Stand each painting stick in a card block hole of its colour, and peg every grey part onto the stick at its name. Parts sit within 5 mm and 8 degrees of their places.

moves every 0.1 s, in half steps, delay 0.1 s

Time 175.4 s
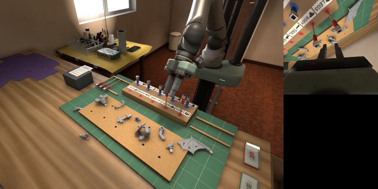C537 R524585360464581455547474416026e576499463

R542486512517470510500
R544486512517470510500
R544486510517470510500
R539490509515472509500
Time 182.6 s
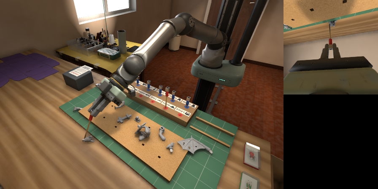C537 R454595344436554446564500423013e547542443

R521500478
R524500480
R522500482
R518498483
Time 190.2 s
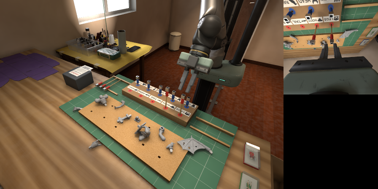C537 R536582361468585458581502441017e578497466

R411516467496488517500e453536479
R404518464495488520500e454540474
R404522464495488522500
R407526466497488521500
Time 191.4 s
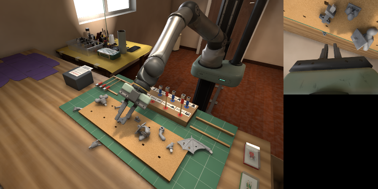C537 R476602340446563444584538461017e552531446

R433544472499494519500
R448536474500498515500
R468522479
R483512488499500502500
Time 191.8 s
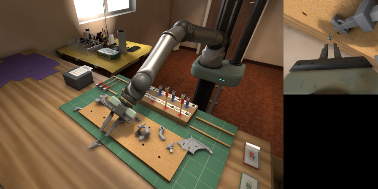C537 R463611334441556442580548465017e547549440

hold
hold
hold
hold
R497504497506504499500
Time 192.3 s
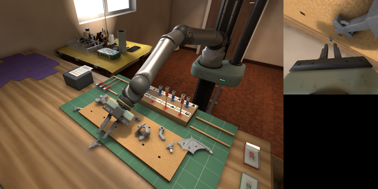C537 R461612333441555442580548464017e546554438

R493510496510508498500
R488518493511510495500
R485518491511510495500
R487518491
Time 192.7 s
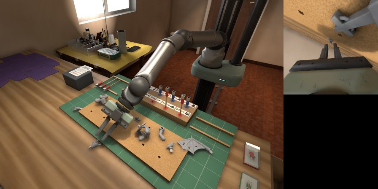C537 R460614332439560448579548463017e547561435

R490512494
hold
R498504499
hold
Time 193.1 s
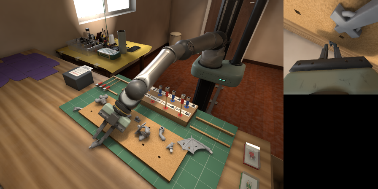C537 R457617331439562451579548463017e549569431

hold
R500502500500500500497
hold
R500502500500500500497
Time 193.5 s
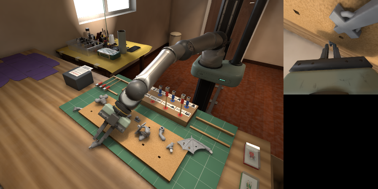C537 R458617331439562451579549463014e549570431

R500500500
R500500500500500500497
hold
R500500500500500500497
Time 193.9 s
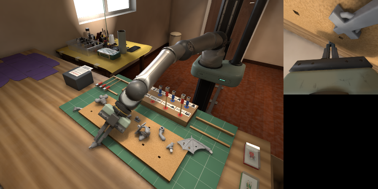C537 R458617331439562451579549463006e549570431

hold
hold
R500500500502500500508
hold
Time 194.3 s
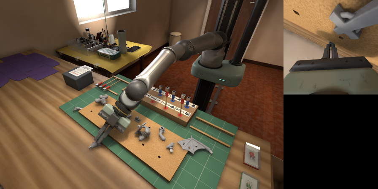C537 R457617331439562451579549463005e549570431

R500500500500500500500
hold
hold
hold
R500494500
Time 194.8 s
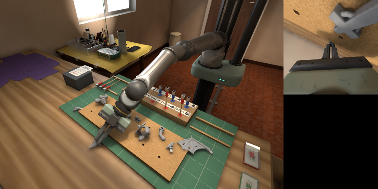C537 R458617331439562451579549463005e549570430

R500484500
R507468504501500498500
R516458513502500493500
R532450529505498486500
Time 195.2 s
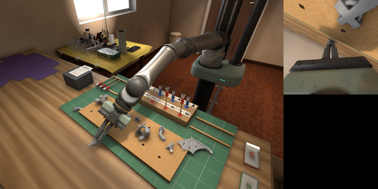C537 R459612332439563452580548463005e549567431

R552450543509498479500
R566450556510500475500
R573454560509504471500e494406566
R576456563509508469500e500418566
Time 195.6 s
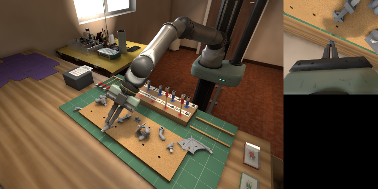C537 R470601342450574456586537465005e547546442

R578458563507512469500
R578460563507516469500
R576460563507518469500
R573466560507518469500
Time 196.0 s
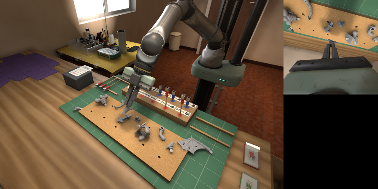C537 R487592355464586463588519457005e548528455

R570470557507520469500
R567472551507520469500e511466536
R564476548505520470500
R558482543504522468500
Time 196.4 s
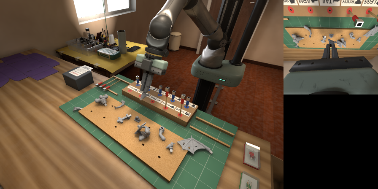C537 R502585367479593471584502445005e552517464

R555484540504522468500
R552486536505520470500
R550490533505520470500
R546492528505520470500
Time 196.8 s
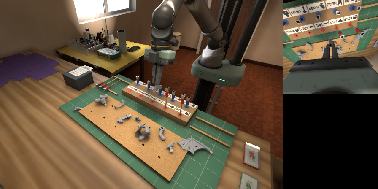C537 R514582376496597476572486432005e555512470

R542496528507518469500
R541498525507518469500e490506517
R538500521505518470500
R534502518504518468500
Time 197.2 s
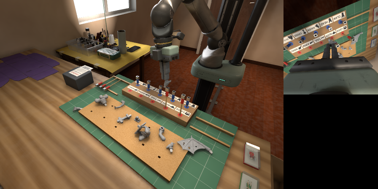C537 R524581382515597479557474422005e554511474

R533504514504516468500
R527512510505514470500
R522516507504512474500
R516522504501510481500
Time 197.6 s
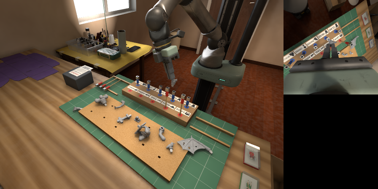C537 R530583384535592479540466415005e551514476

R509526502501506489500
R504522501501502496500
R502514500
R500506500
